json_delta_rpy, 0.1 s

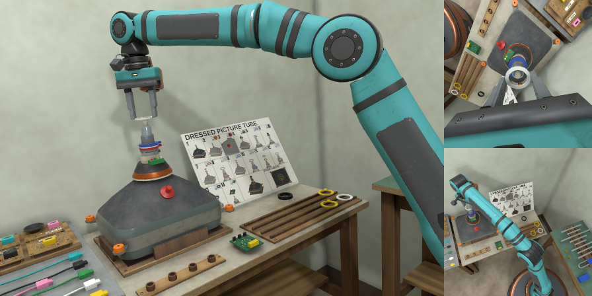R 721 460 362, 0 0 -100, 55 83 0, 50. Camera -206 680 433, 88 -43 -20, -45 -89 -10

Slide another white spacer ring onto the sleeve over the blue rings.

{"arm": {"position": {"x": -0.1, "y": -0.2, "z": -6.9}, "rotation": {"roll": -0.2, "pitch": -0.6, "yaw": 0.0}, "grip": 0.38}}
